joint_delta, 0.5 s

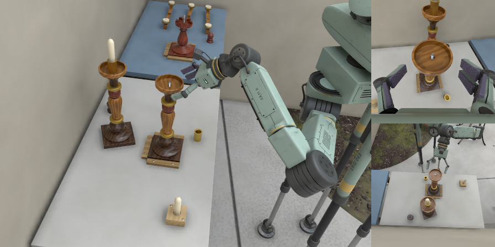R joints -60 95 56 134 97 74 -52, 673 -131 315, 65 -42 -64, -49 -87 8, 112. Torso joints 602. Camera 893 771 978, -20 -72 -66, -98 21 7

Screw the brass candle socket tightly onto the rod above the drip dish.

R429356531552413467768460 T497
